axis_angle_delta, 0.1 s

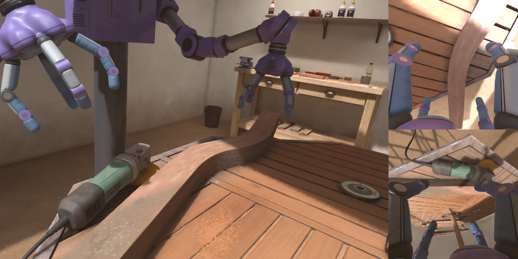R 577 -565 259, 40 32 -86, 29 84 45, 148, tips 0 -88 179, 79 0 179, 0 79 179, -79 0 179. L 725 95 192, 0 -4 -100, -52 -85 3, 195, tips 0 110 179, 110 0 179, 0 -110 179, -110 0 179. Camera 1076 -898 398, -52 80 -30, 82 57 9

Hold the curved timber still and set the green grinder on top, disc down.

right position: 1.9 0.0 -0.4; rotation: 0.50 -0.86 0.11 9.4; gripper: 13.6; thumb: 0.0 0.9 0.0; index: -0.6 0.0 0.0; middle: 0.0 -0.6 0.0; ring: 0.6 0.0 0.0
left position: -1.3 3.5 -3.5; rotation: 0.82 0.03 -0.58 0.8
